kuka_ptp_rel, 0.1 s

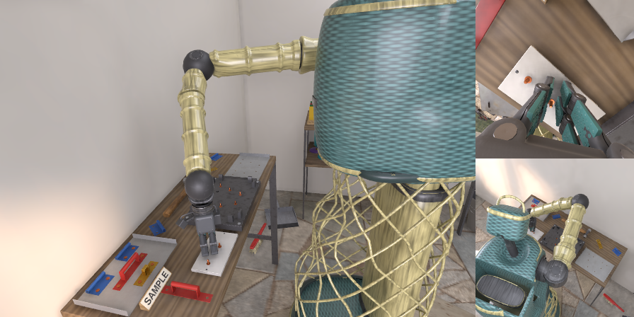R joints 92 0 54 99 -94 -54 88, 558 200 32, 0 0 -100, 21 -98 0, 15. Torso joints 802. Base. Camera 383 908 664, 8 -91 -41, -100 -5 -8

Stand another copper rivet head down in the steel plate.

PTP_REL {A1 -0.01, A2 -0.04, A3 0.01, A4 -0.01, A5 0.01, A6 -0.01, A7 0.27}
